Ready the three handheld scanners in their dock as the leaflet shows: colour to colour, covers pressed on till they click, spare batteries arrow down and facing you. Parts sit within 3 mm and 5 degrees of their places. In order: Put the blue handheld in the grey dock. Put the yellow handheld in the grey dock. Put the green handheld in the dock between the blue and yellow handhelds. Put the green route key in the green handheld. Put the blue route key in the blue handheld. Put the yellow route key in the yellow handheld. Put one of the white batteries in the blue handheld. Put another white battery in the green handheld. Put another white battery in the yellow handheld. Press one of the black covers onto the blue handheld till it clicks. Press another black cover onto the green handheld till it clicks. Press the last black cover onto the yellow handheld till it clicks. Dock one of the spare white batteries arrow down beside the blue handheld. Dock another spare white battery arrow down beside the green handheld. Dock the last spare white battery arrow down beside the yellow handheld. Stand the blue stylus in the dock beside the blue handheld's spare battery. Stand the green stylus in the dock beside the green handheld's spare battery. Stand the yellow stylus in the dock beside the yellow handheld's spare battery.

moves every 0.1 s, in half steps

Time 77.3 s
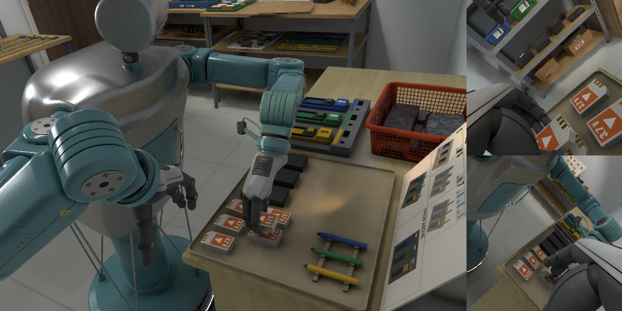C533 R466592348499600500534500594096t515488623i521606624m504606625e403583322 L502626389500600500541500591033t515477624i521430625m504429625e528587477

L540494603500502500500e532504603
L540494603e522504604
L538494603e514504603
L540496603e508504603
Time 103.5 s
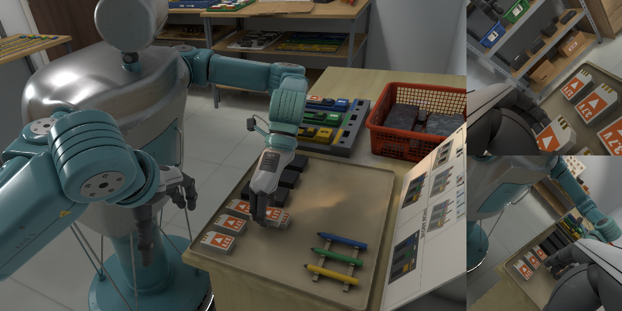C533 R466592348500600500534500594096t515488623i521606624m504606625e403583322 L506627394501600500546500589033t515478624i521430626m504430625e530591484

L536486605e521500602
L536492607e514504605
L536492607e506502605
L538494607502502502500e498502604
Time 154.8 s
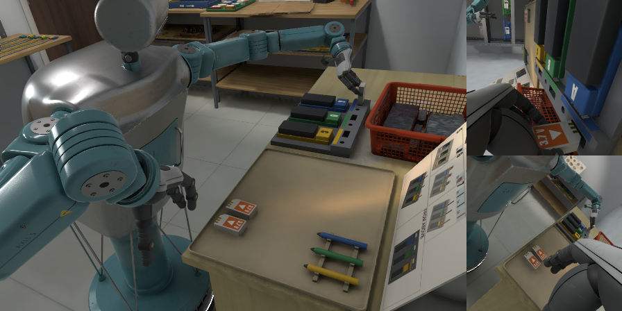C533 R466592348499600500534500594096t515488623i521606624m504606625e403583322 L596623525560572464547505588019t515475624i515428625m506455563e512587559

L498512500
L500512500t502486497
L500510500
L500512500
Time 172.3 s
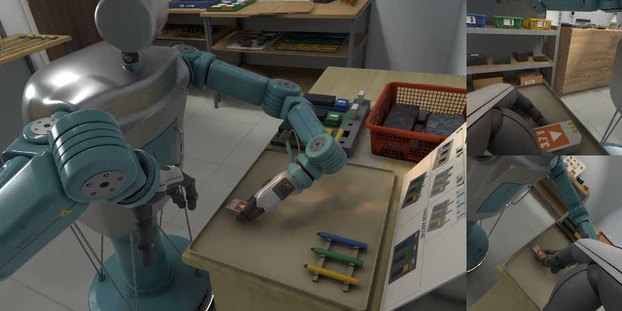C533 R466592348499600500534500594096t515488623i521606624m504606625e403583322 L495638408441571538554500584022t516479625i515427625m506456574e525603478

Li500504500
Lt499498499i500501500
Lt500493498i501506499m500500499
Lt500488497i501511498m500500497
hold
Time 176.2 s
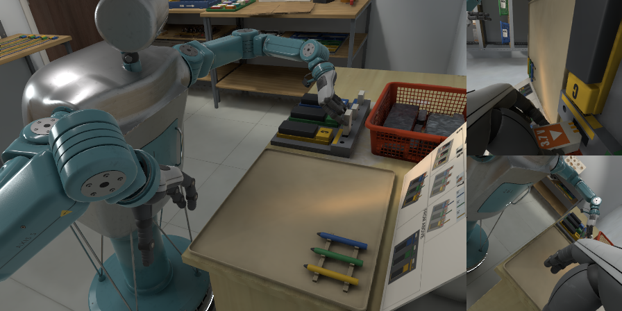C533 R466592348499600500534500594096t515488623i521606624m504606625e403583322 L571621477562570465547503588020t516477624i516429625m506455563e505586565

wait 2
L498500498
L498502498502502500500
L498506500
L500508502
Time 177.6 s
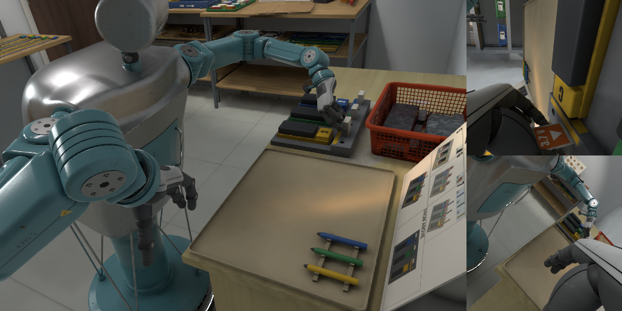C533 R466592348499600500534500594096t515488623i521606624m504606625e403583322 L570627476561571464549502587020t516477624i516429625m506455563e506588564

L500510500
L500510500
hold
hold
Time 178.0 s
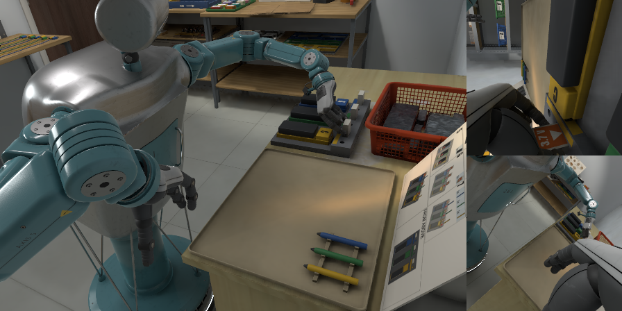C533 R466592348499600500534500594096t515488623i521606624m504606625e403583322 L570629476561571464549502587020t516477624i516429625m506455563e506588564

hold
L500500500t500493499i500508498
L500502500t499500500i500501500
Lt500501500i500499500
Lt500501500i500498500
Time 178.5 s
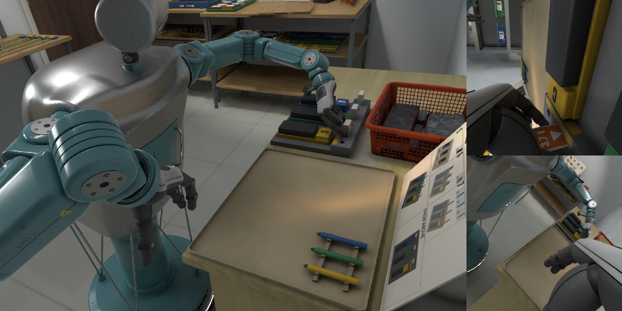C533 R466592348499600500534500594096t515488623i521606624m504606625e403583322 L570629476561571464549502587022t516479624i515428626m506455563e506588564

Lt500502500i500498500
Lt500502500i500497500
Lt500505500i500496500m500501504
Lm500501506
Lt499503500m500500506
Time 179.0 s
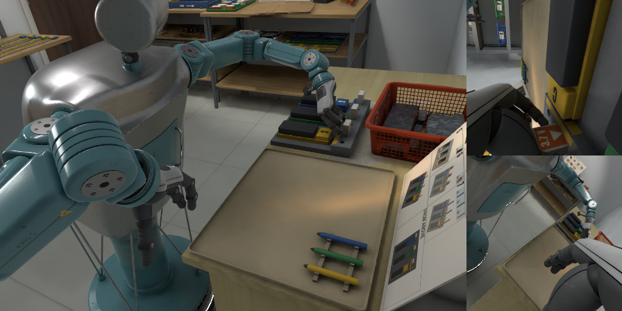C533 R466592348499600500534500594096t515488623i521606624m504606625e403583322 L570629476561571464549502587027t516482624i515424626m506456565e506588564

Lm500500506
L492488505m500500505
L479466512m500501504
L468448522502500504500
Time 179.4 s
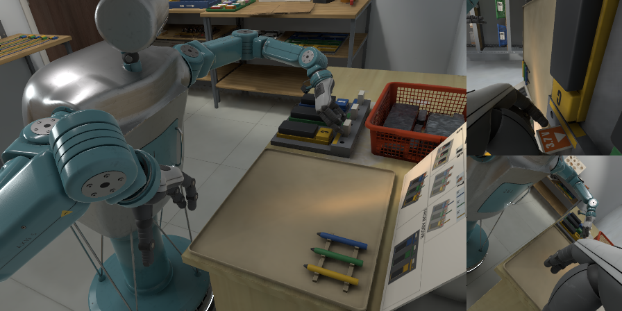C533 R466592348499600500534500594096t515488623i521606624m504606625e403583322 L569627477561571464549502587029t515484624i515423626m506456572e504586566

L462438529505500510500
L461444533511500519500m500500501
L467456536516500527500
L473464536520500534500
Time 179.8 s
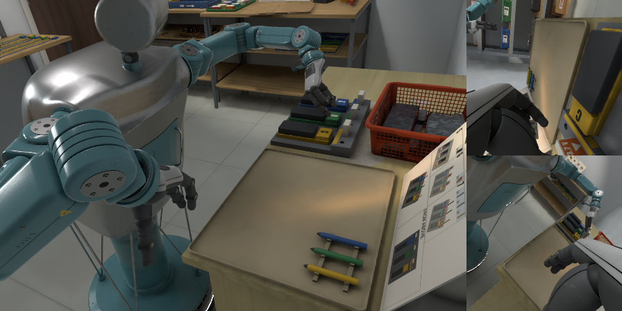C533 R466592348499600500534500594096t515488623i521606624m504606625e403583322 L561616484554578468548502587029t515484624i515423626m506457574e500582569

L477468536519498536500
L477470536519498536500
L475470536519500536500
L475470536521500536500
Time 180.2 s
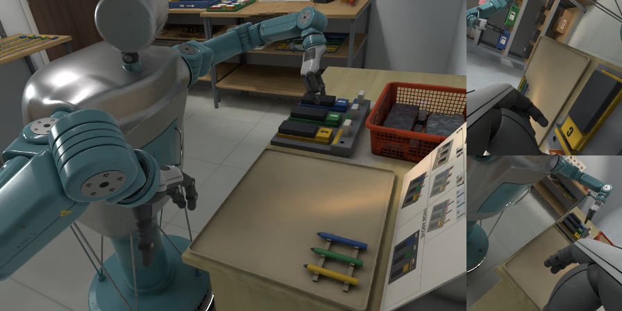C533 R466592348499600500534500594096t515488623i521606624m504606625e403583322 L554609493530594482547502588029t515484624i515423626m506457574e504582566

L477470536521500536500e528498478
L477472534520500534500e526490480
L478474532520500532500e524494480
L484480525514500525500
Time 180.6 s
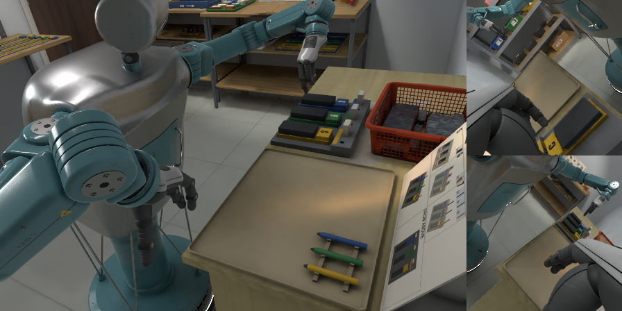C533 R466592348499600500534500594096t515488623i521606624m504606625e403583322 L548603501506600497547500588029t515484624i515423626m506457574e508581562

L493492512507500513500
hold
hold
hold
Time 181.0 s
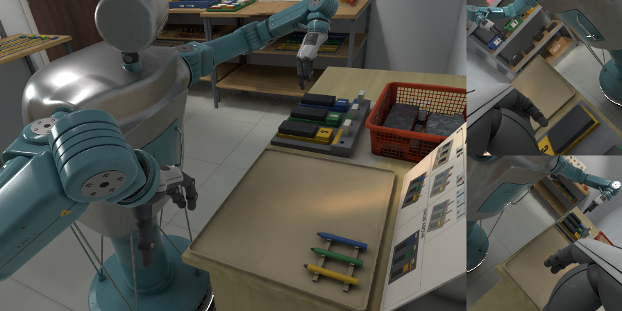C533 R466592348499600500534500594096t515488623i521606624m504606625e403583322 L547602503501600500547500588029t515484624i515423626m506457574e510581561

hold
B501500504
B503501514
B505501528
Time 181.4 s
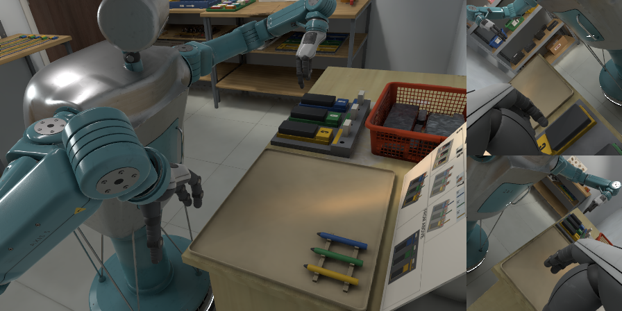C533 R470592350500600500531500595096t515488623i521606624m504606625e407583322 L546602507501600500544500590029t515484624i515423626m506457574e509581563

B507502542
B509502554
B511503562
B513503567
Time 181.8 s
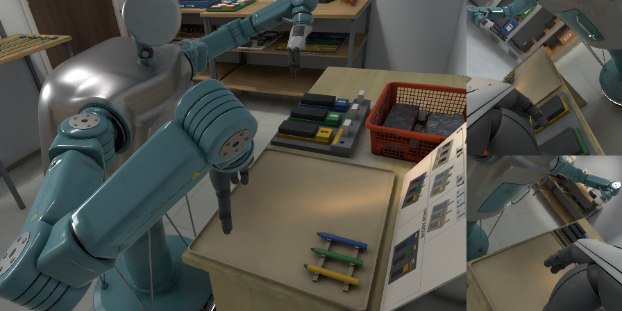C533 R494592363499600500514500599096t515488623i521606624m504606625e434583324 L542602531501600500528500596029t515484624i515423626m506457574e496581578

B513503569
B512503568
B511503563
B509503555
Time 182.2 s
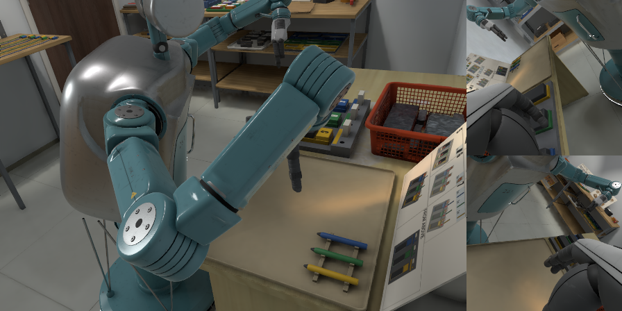C533 R519592384499600499494500600096t515488623i521606624m504606625e469583334 L531602558501600500508500600029t515484624i515423626m506457574e476581595

B508502544
B506501530
B503500516
hold
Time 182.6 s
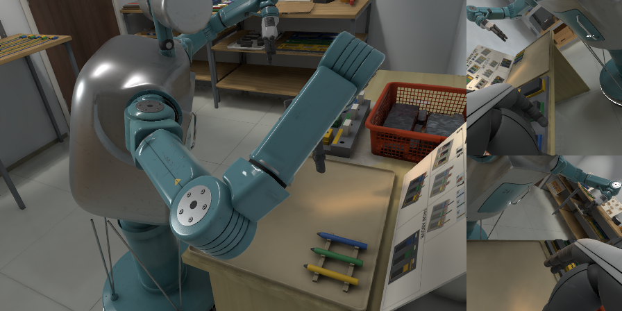C533 R528592394499600499486501599096t515488623i521606624m504606625e485583341 L526602568501600500499500600029t515484624i515423626m506457574e465581602

hold
hold
L500500500
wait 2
Rm500499500
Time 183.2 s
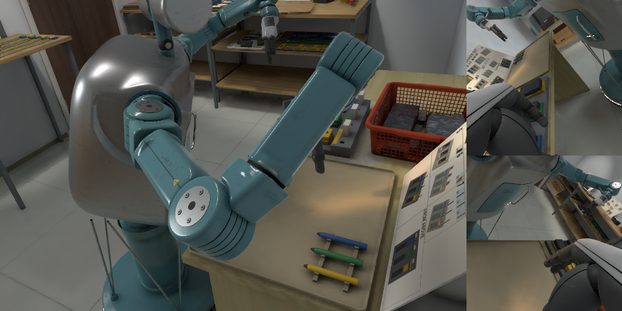C533 R527592393500600499486500599096t515488623i521606624m504606625e484583341 L526602568501600500500500600029t515484624i515423626m506457574e465581602

Ri498500500m500485500
Ri496500500m500453485
Ri495500500m501445465
Rm502458453
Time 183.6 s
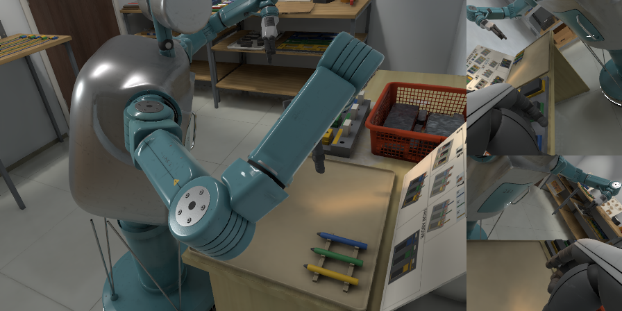C533 R527592393500600499486500599076t515488623i517605624m505553601e484583341 L526602568501600500500500600029t515484624i515423626m506457574e465581602

Ri498500500m502482464
hold
hold
hold
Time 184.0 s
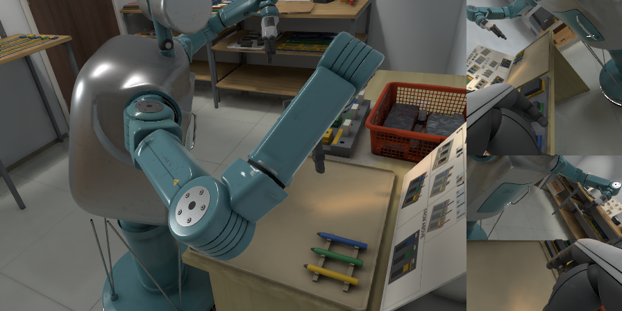C533 R527592393500600499486500599071t515488623i516605624m506543575e484583341 L526602568501600500500500600029t515484624i515423626m506457574e465581602

R511518493501510508500t500505501i500495501
R519536483503520516500t500511501i500489501
R526548478505526520500t500513501i500489501
R528552476504530522500t500513500i500488500
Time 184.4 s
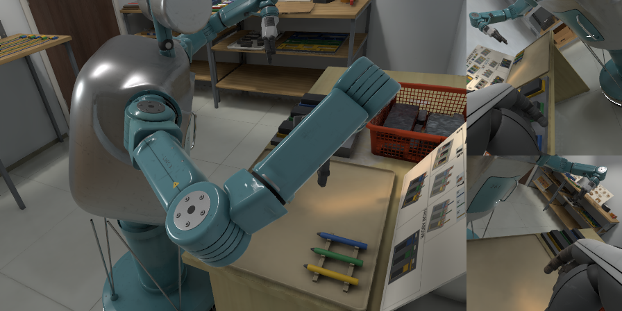C533 R531600390488599503501497600054t515500624i516594625m506543575e483585340 L526602568501600500500500600029t515484624i515423626m506457574e465581602

R528552476504530522500t500512500i500487500
R528552476502530522500t500513500i500487500
R528554476502530522500t500513500i500487500
R528554476504528522500t500512500i500488500
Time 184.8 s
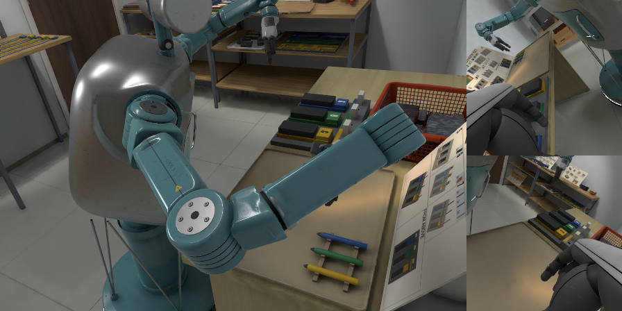C533 R537611385472596510524497597030t515515624i516577625m506543575e482588340 L526602568501600500500500600029t515484624i515423626m506457574e465581602

R528552476504528522500t500510500i500488500
R528552476503530520500t500509500i500490500
R530554474503528520500t500509500i500496500
R532556472503524518500t500503500i499497500
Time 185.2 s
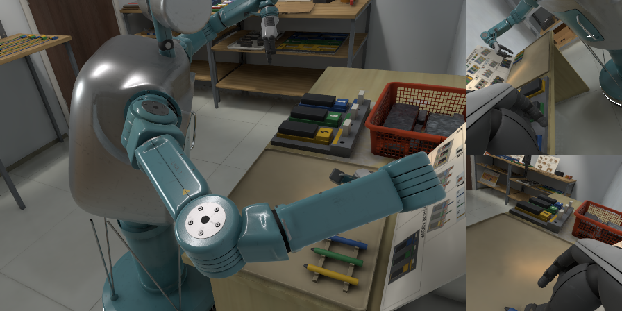C533 R542622380460590520543499590014t515526625i516567625m506543575e484592341 L526602568501600500500500600029t515484624i515423626m506457574e465581602

R532552472501514510500t500503500
R528544476t500505499i500493499m500500499
R515526485t500502500i500499500m500501500
R504510494t500505499i501495499m500500499
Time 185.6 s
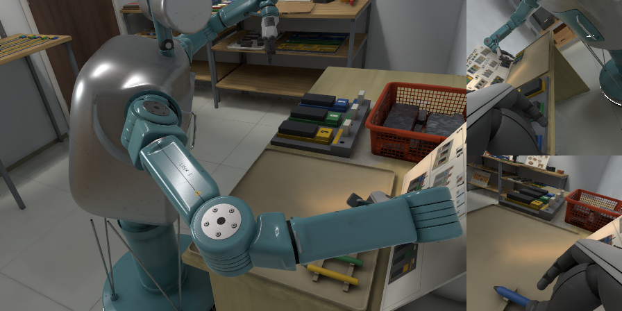C533 R547630376458588522547500588009t515529624i515564625m506544574e488595344 L526602568501600500500500600029t515484624i515423626m506457574e465581602

Rt500499500i500502500m500500501
hold
hold
hold
R500510500
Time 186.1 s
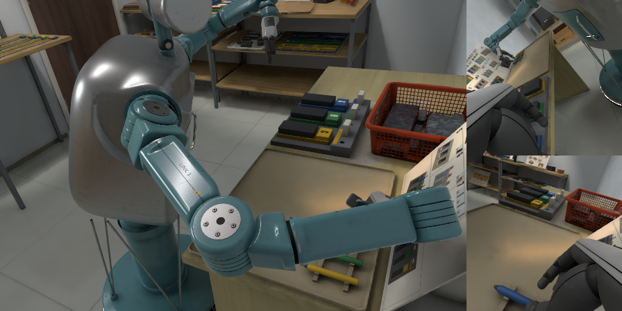C533 R547630376459589522547500588010t515529624i515565625m506543575e488595344 L526602568501600500500500600029t515484624i515423626m506457574e465581602

R500520498m500500499e498500500
R500528498e498502500
R500530500t500502500i500499500
R502524502t500504500i500497500
